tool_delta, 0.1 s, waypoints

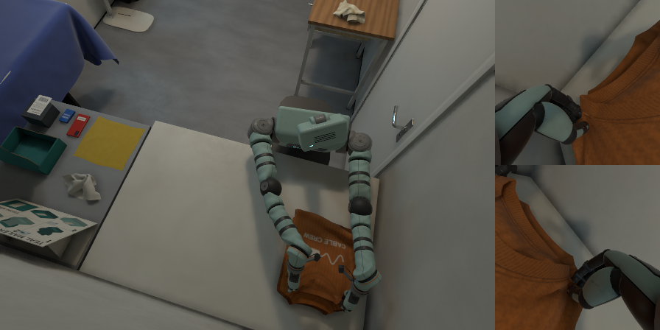R 188 1241 59, 0 100 4, -19 4 -98, 0, tips 13 36 101, 17 49 104, 3 49 103. L 385 1241 -8, 2 100 6, 30 -6 95, 2, tips 14 -34 102, 17 -49 104, 4 -49 103. Base. Camera 1315, 1 91 42, 100 -1 0

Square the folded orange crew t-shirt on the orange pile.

R500499500502500500499t502515493i500489495m500495498 L500501502500500500498t502484493i499512496m499506498 B499500500
